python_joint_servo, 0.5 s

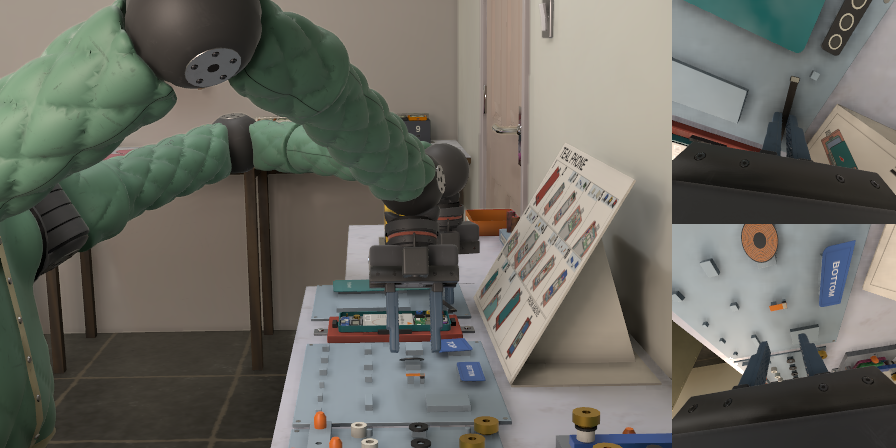R joints 124 4 -118 100 -66 87 -22, 675 109 888, 8 -42 -91, 97 22 -2, 40. L joints 123 76 -122 112 99 -85 -33, 662 505 841, 1 -4 -100, 92 38 0, 8. Torso joints 448. Camera 856 -1072 1269, -23 96 -19, 97 23 -3
right.servo_j([2.167, 0.075, -2.067, 1.740, -1.159, 1.512, -0.384])
right.gripper.move(0.040)
left.servo_j([2.151, 1.325, -2.123, 1.961, 1.721, -1.491, -0.582])
left.gripper.move(0.008)
torso.move(0.448)

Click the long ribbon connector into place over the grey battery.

left.servo_j([2.160, 1.326, -2.110, 1.980, 1.724, -1.505, -0.481])
